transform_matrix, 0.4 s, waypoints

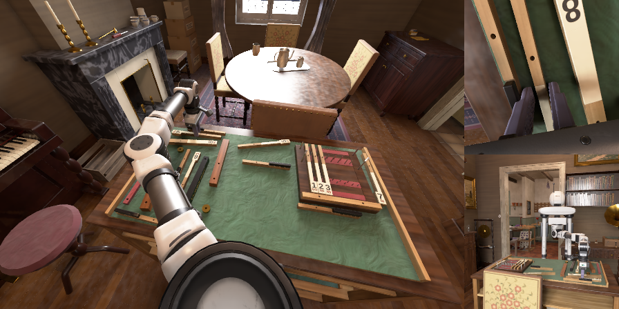R 898 159 39, 0 0 -100, -98 20 0, 20. Base. Head -1 47. Camera 249 -1 580, 68 -1 -74, -2 -100 0
matrix: -0.198 -0.980 -0.004 0.898 -0.980 0.198 -0.002 0.159 0.003 0.004 -1.000 0.039; gripper: 0.020
base: 0.000 0.000 0.000
head: -0.018 0.829

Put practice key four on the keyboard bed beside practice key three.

matrix: -0.198 -0.980 -0.004 0.898 -0.980 0.198 -0.003 0.159 0.003 0.004 -1.000 0.039; gripper: 0.000
head: -0.015 0.827
